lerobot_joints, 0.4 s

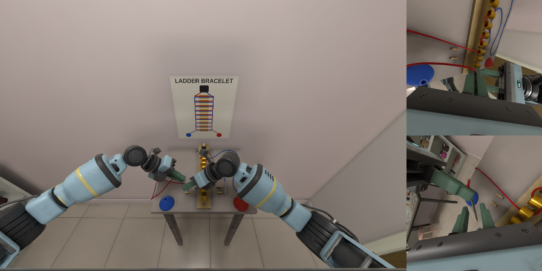R joints 52 16 -51 97 65 -69 9, 430 62 104, 1 71 -70, 71 -50 -50, 26. L joints 60 41 -57 101 90 -63 42, 454 90 120, 0 -71 -71, -1 -71 71, 3. Torso joints 488. Base. Head 0 40. Camera 137 0 621, 77 0 -64, 0 -100 0
{"right_j1.pos": 51.5, "right_j2.pos": 15.9, "right_j3.pos": -51.5, "right_j4.pos": 97.2, "right_j5.pos": 64.9, "right_j6.pos": -69.3, "right_j7.pos": 9.5, "right_grip.pos": 24, "left_j1.pos": 59.8, "left_j2.pos": 40.8, "left_j3.pos": -57.2, "left_j4.pos": 100.6, "left_j5.pos": 90.0, "left_j6.pos": -62.6, "left_j7.pos": 41.7, "left_grip.pos": 3, "t1.pos": 488.2, "forward.pos": 0.0, "left.pos": 0.0, "turn_left.pos": 0.0, "pan.pos": 0.0, "tilt.pos": 40.1}

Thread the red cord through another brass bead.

{"right_j1.pos": 51.6, "right_j2.pos": 16.4, "right_j3.pos": -51.2, "right_j4.pos": 97.8, "right_j5.pos": 65.2, "right_j6.pos": -69.6, "right_j7.pos": 9.6, "right_grip.pos": 24, "left_j1.pos": 59.8, "left_j2.pos": 40.8, "left_j3.pos": -57.2, "left_j4.pos": 100.6, "left_j5.pos": 89.9, "left_j6.pos": -62.6, "left_j7.pos": 42.1, "left_grip.pos": 0, "t1.pos": 488.2, "forward.pos": 0.0, "left.pos": 0.0, "turn_left.pos": 0.0, "pan.pos": 0.0, "tilt.pos": 40.1}
